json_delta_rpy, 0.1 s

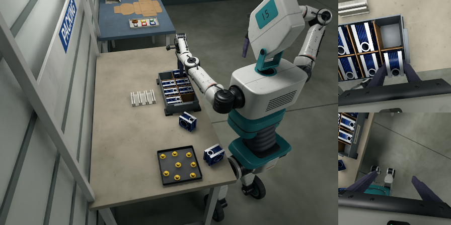R 330 -173 329, 0 0 -100, 0 -100 0, 128. L 649 145 92, 0 0 -100, 97 -25 0, 55. Base. Camera -564 810 1038, 65 -30 -70, -44 -90 -1

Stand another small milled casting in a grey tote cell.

{"left": {"position": {"x": 0.1, "y": -0.1, "z": -6.7}, "grip": 0.35}}
